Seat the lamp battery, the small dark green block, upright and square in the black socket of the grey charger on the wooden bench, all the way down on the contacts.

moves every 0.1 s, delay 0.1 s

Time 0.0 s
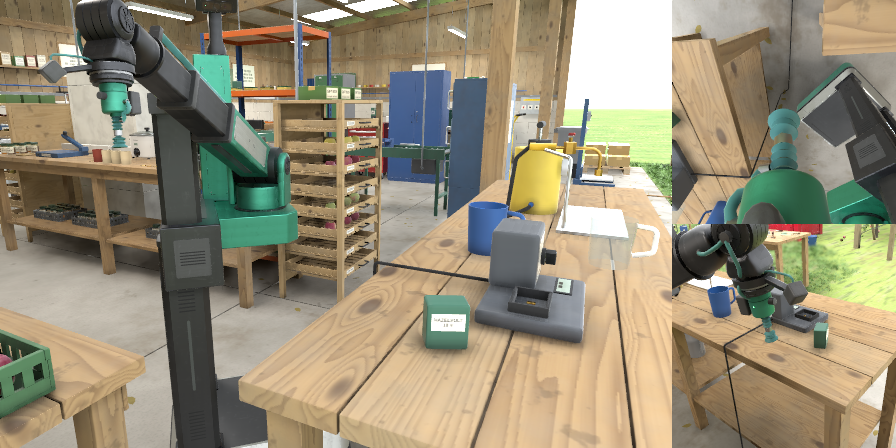C514 R411517439506599486406511533040e412479468

hold
R506502500499501500500
R516506500497502500500
R529511500496503500500
R538515501495503500500
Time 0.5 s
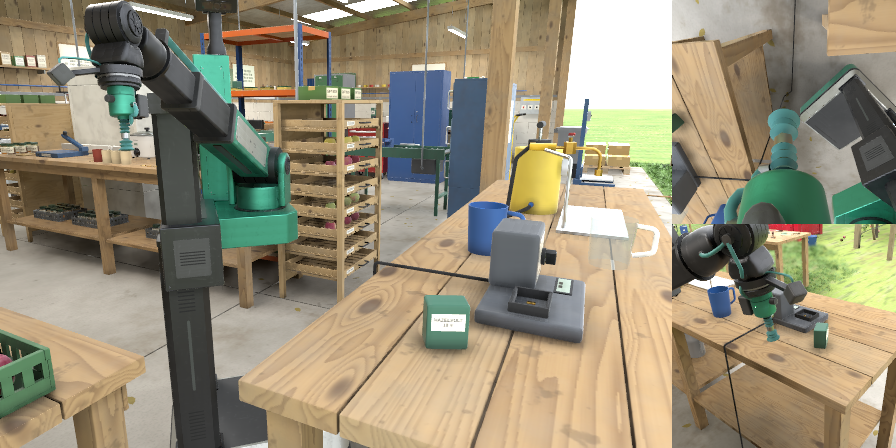C514 R417519439506598482407512535040e418482470

R547518500494504499500
R551520500494504499500
R554521500494504498500
R555522500494504497500
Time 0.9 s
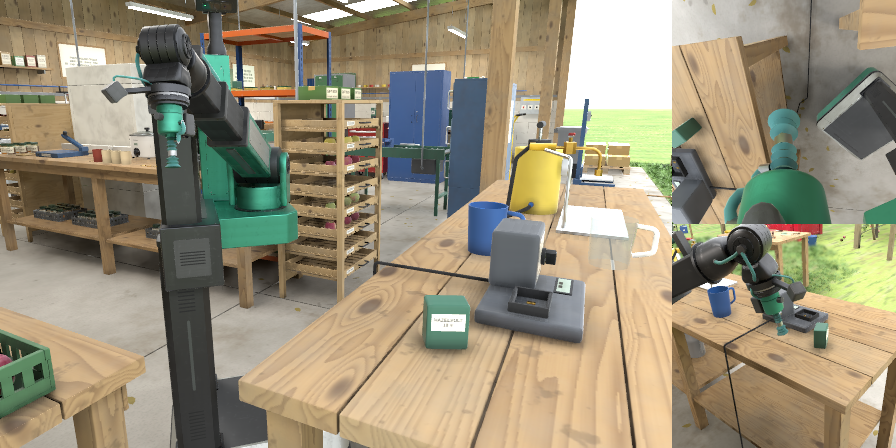C514 R435526439506597475409515539040e431488473

R554521501494504496500
R554521500494503496500
R553521500494503496500
R553521500494503496500
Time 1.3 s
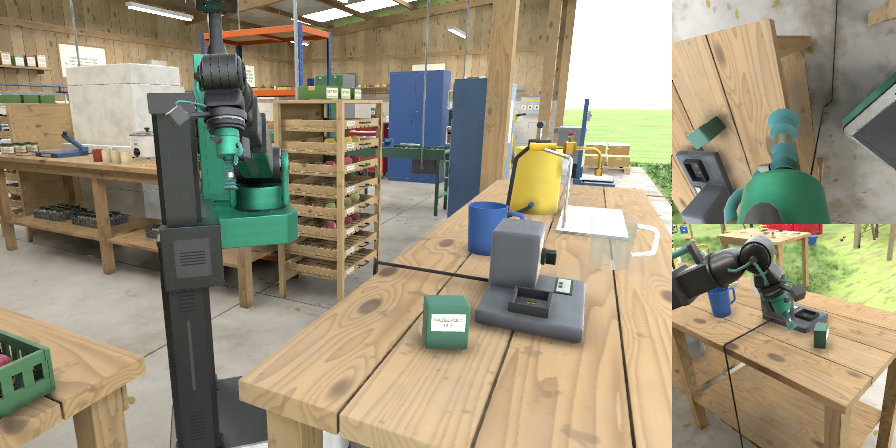C514 R460536439509593466412524542040e453499479

R553521501494503495500
R554521500494503494500
R553521500495503494500
R555521500495503493500
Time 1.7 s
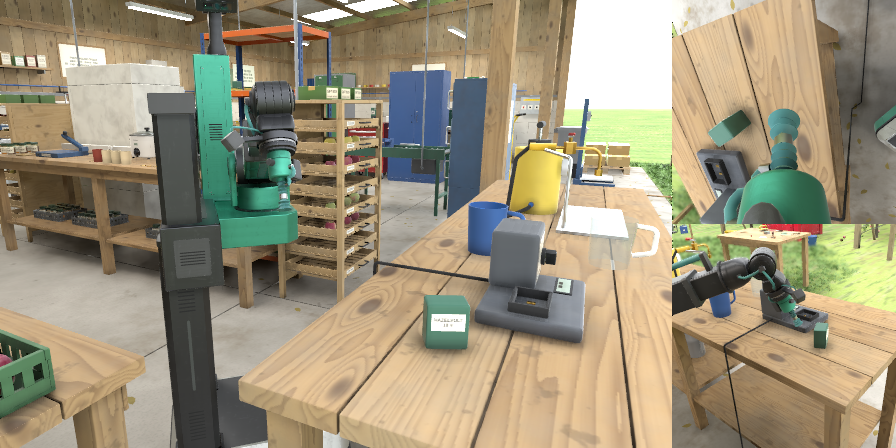C514 R482545439514589458417534543040e470508483

R554521500495503493500
R554521501496503493500
R553521501496502493500
R555521500496502492500
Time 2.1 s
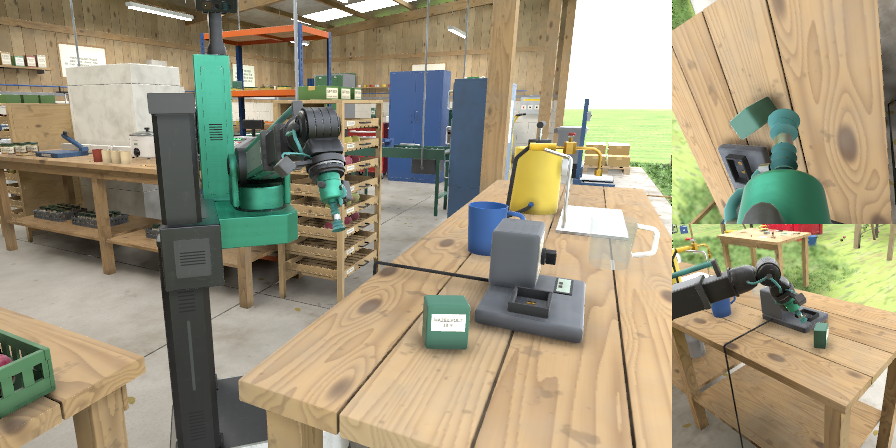C514 R505553439521585452422544544040e486518485

R555521500496502492500
R553521500496502492500
R551520500496502492500
R546518500496502492500
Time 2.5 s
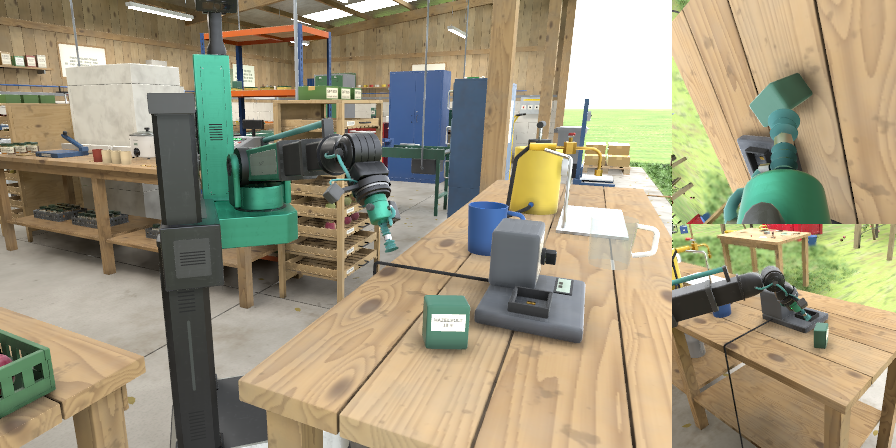C514 R524561439528580447428554544040e498525487

R535514500497502493500
R526510501497502494500
R516506501498501496500
hold
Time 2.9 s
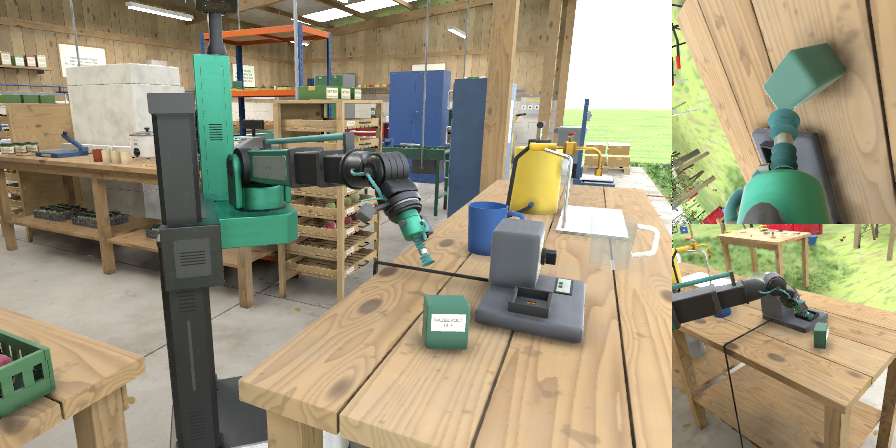C514 R539567439533574442435563543040e510533489

hold
hold
hold
R502501497504500502500
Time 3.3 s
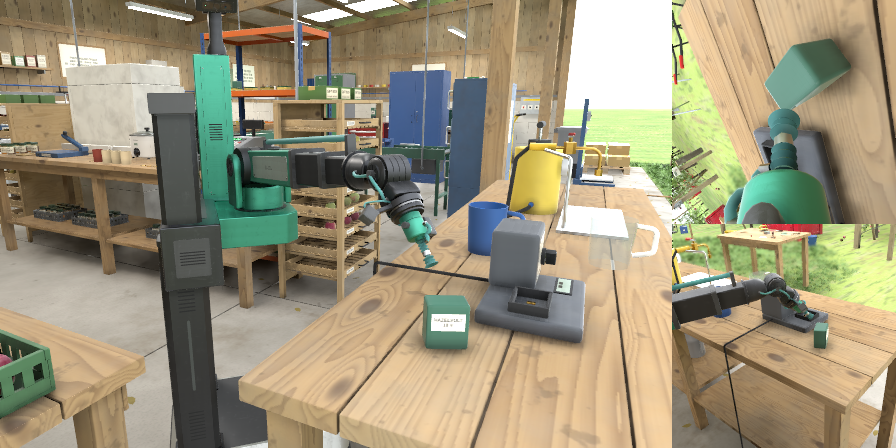C514 R539567439534574442435563543040e510533489

R503503494509500505500
R505505491514500508500
R505507491516500509500
R506507491516500509500
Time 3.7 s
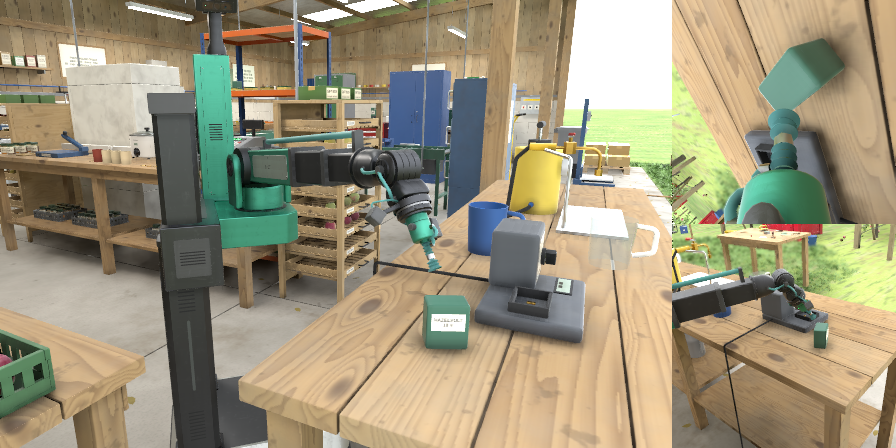C514 R540569436526586456430548553040e515530479

R505508491517500510500
R505508491517500510500
R505508492517500510460
R504509493516500510500
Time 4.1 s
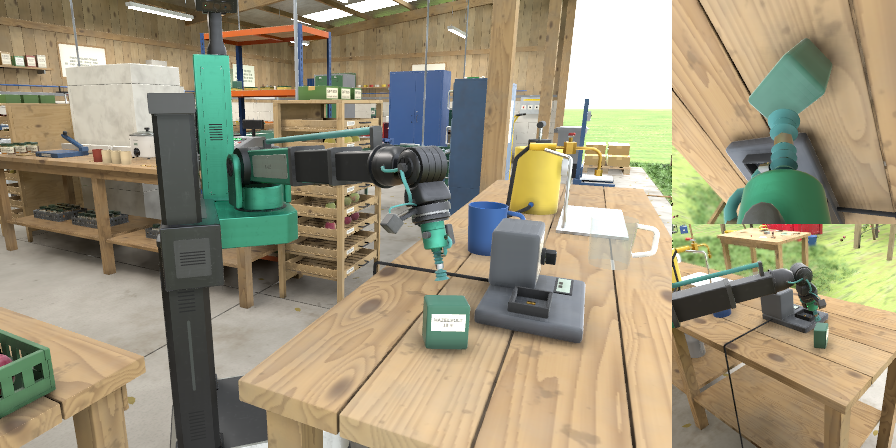C514 R542572433515596475425528561040e522528468

R503510495516500509500
R502511496515500508500
R502511498512500507500
R501510499507500504500
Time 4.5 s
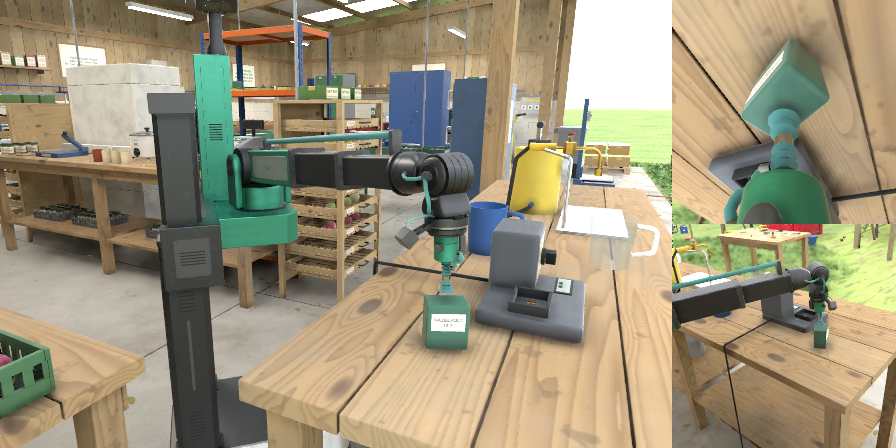C514 R544577431501600498423502564000e530530453

R500509500
R499507500
R500505500
hold
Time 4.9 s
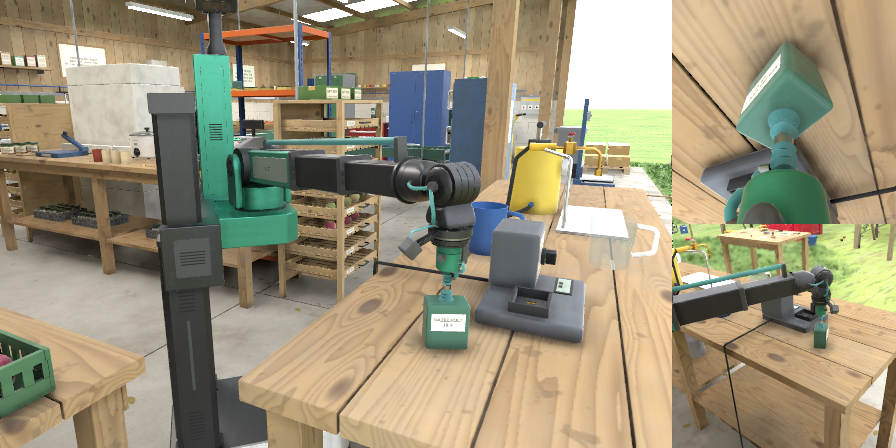C514 R544579431500600500423500564000e531533452

hold
R501496500
R502488501500499500500
R508476503500492500500
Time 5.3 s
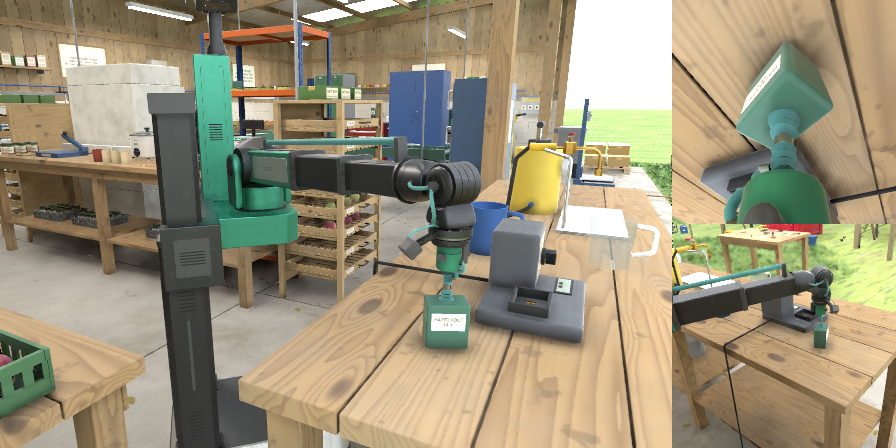C514 R544578431500600500423500564000e531531452

R515468508500483500500
R529466514500476500500
R540471519499473500500
R546478522499472500500
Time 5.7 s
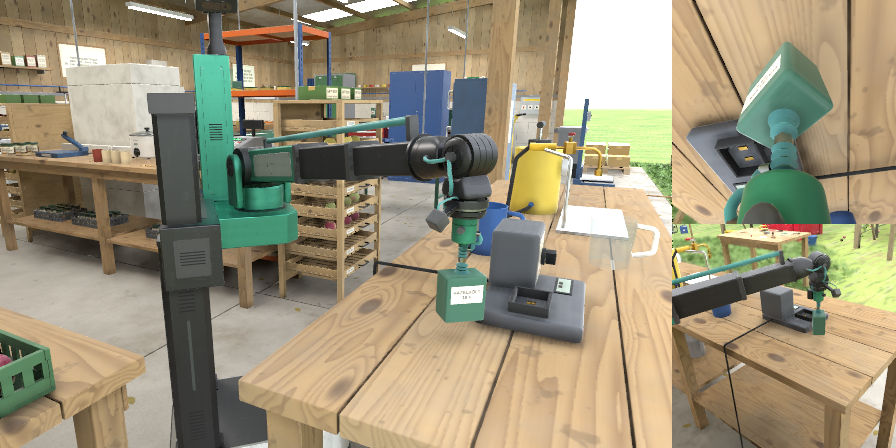C514 R552567435500600500410500543000e537523455

R548486523500471500500
R549491523500471500500
R549494523500471500500
R545497522500471500500
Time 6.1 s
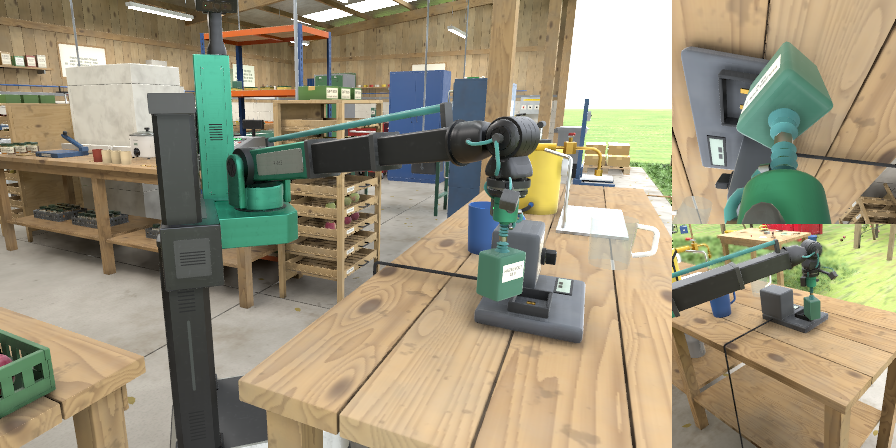C514 R572561444500600500400500502000e555517463

R537500518501472500500
R526503513501475500500
R518504508500479499500
R509502504500487499500
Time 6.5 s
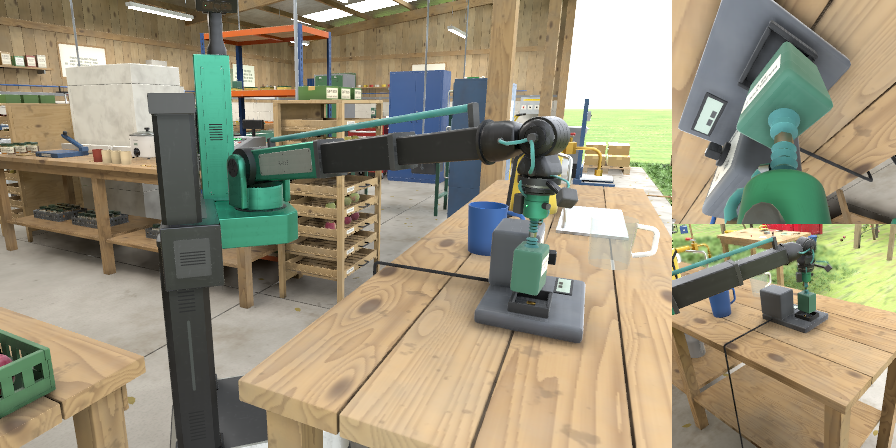C514 R587563451500600500408500461000e570518469

hold
hold
hold
R499503500
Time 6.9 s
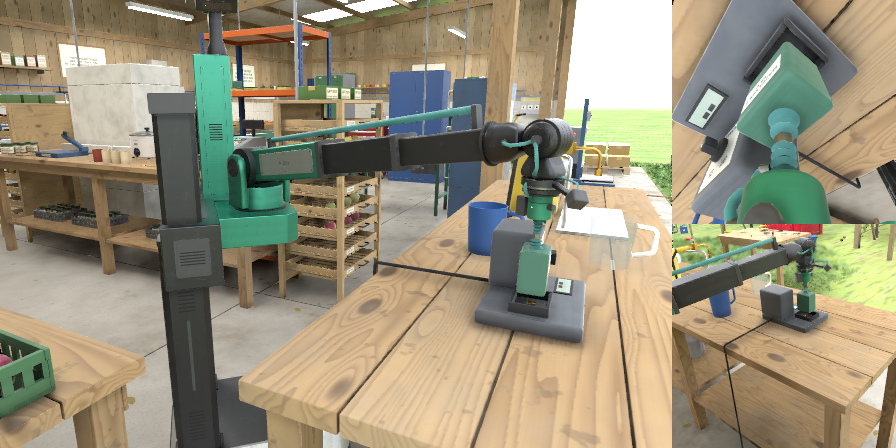C514 R588563452500600500409500458000e571518470

R499509499
R499513499
R499514499
R499512500
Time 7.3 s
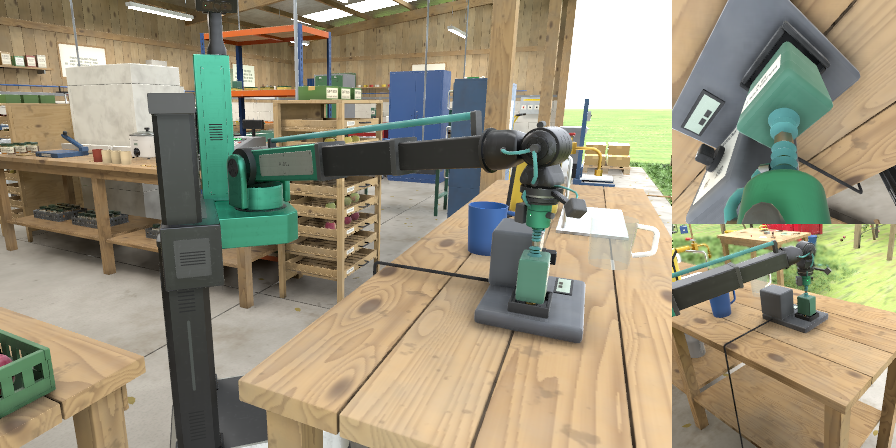C514 R588568451500600500409500458000e571523469

R500510500
R500507500
R500505500
hold
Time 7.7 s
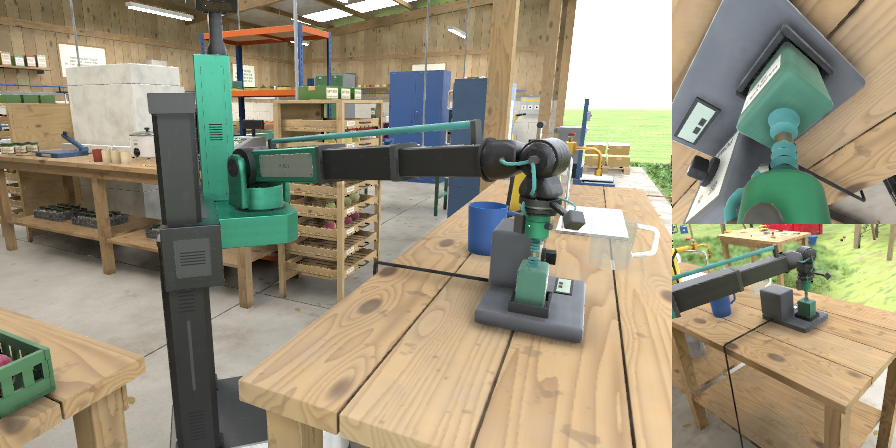C514 R588571451500600500409500458000e571526469

hold
R500503500500500500530
hold
hold
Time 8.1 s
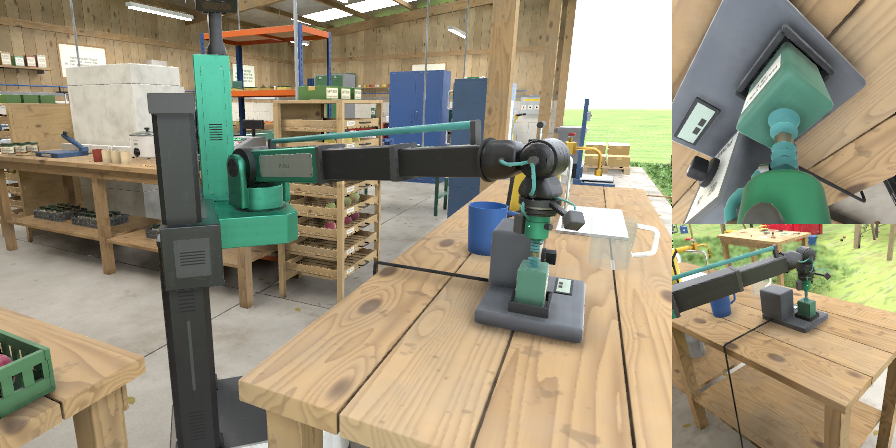C514 R588571451500600500409500458000e571526469

hold
hold
hold
R500497500
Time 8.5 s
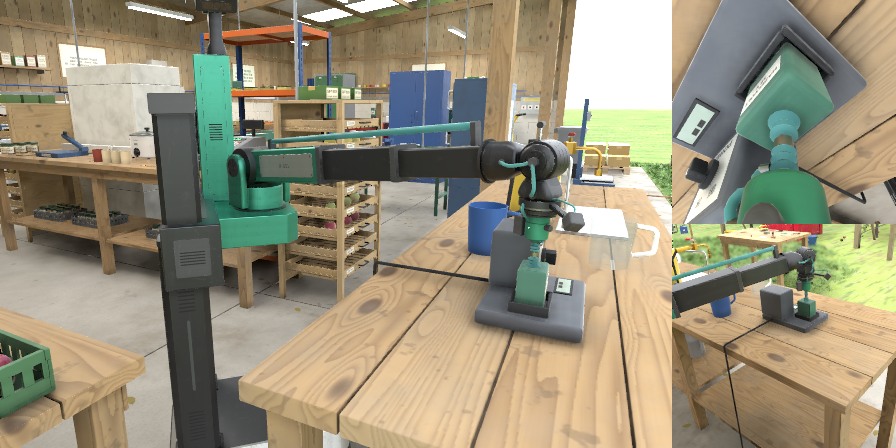C514 R588572451500600500409500458040e571526469

R500490501
R499482501498500498500
R498477502494500495500
R496474504490500491500
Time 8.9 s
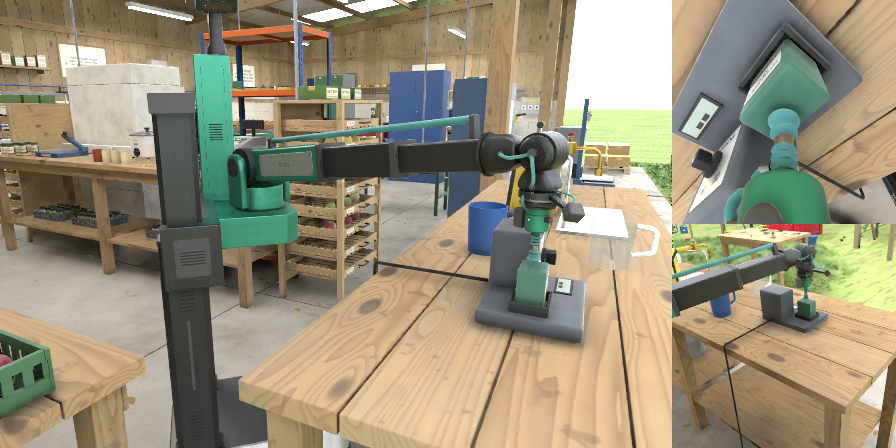C514 R587566452503600496409502458040e569521471

R494473507488500489500
R492473509487500487500
R490474511486500487500
R488478513486500487500
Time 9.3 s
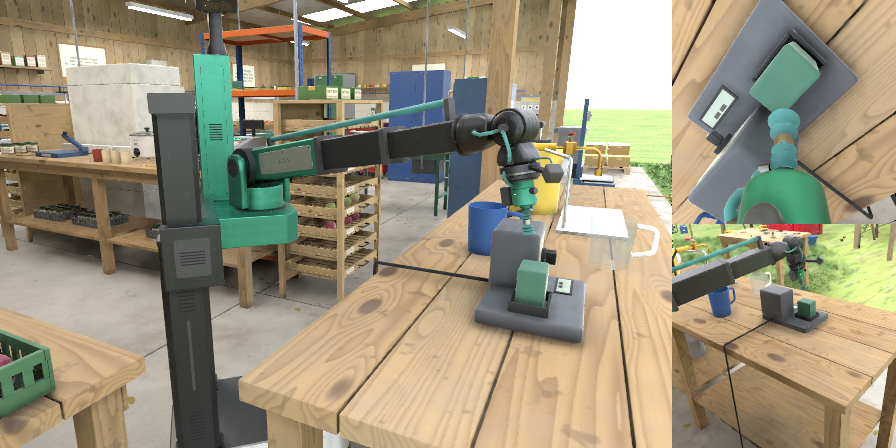C514 R584555455520596479410509457040e558513483

R487480514486500487500
R486482515486500487500
R486484515486500487500
R488488514487500487500
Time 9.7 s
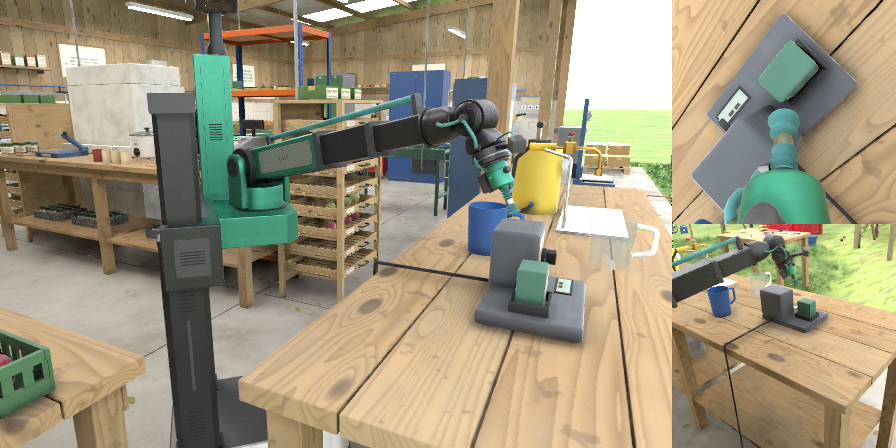C514 R578547461537584460413517454040e544512498

R490493511488500489500
R494496506491500492500
R498498502
hold
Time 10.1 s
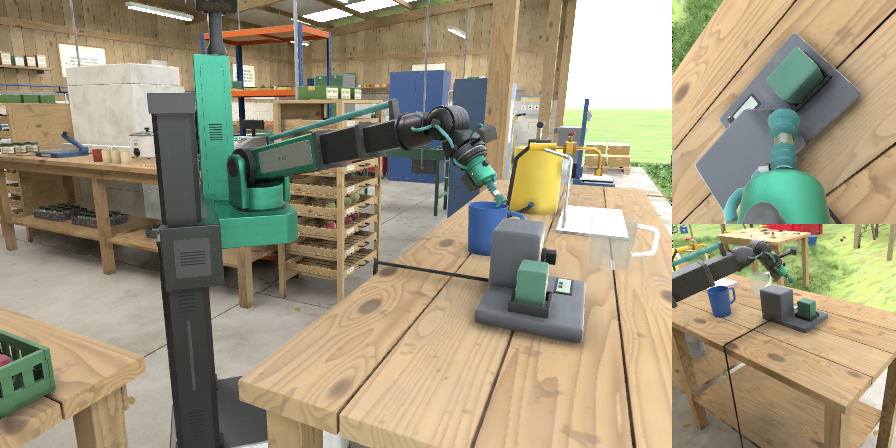C514 R576545464546574451415521452040e537515506

R500500500
hold
hold
hold
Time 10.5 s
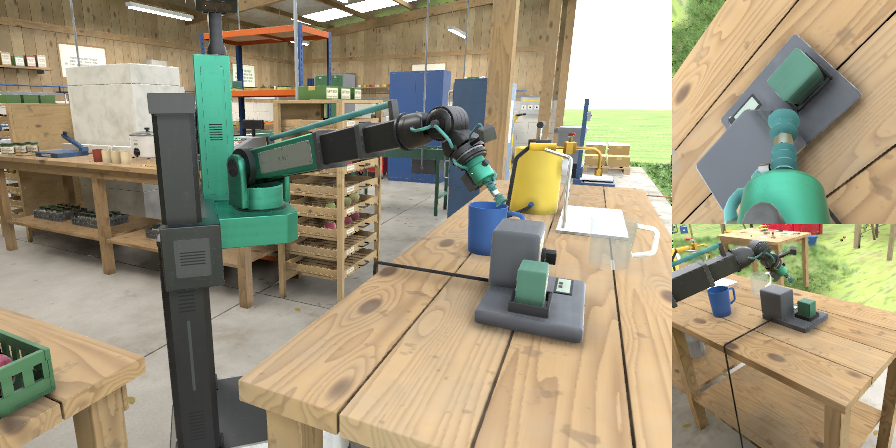C514 R576545464546574451415521452040e537515506

hold
hold
hold
hold
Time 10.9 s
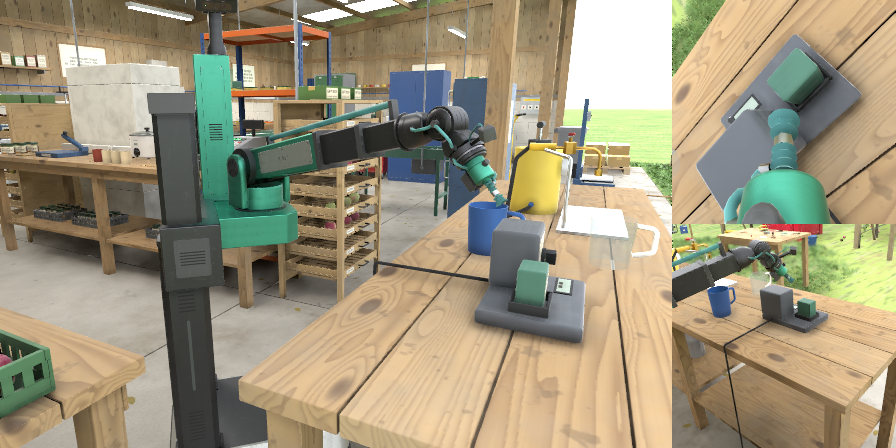C514 R576545464546574451415521452040e537515506

hold
hold
hold
hold
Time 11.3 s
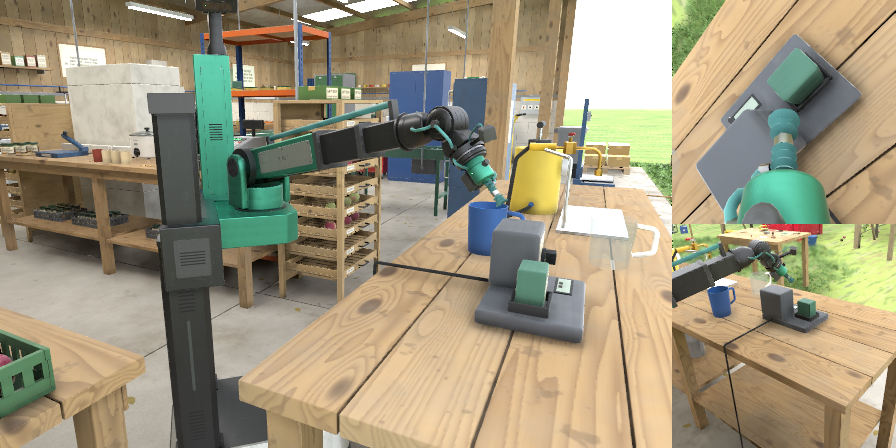C514 R576545464546574451415521452040e537515506

hold
hold
hold
hold
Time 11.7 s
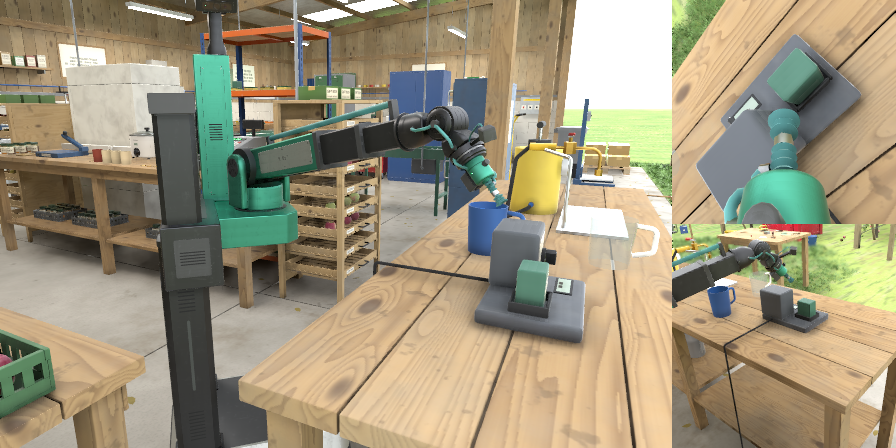C514 R576545464546574451415521452040e537515506

done
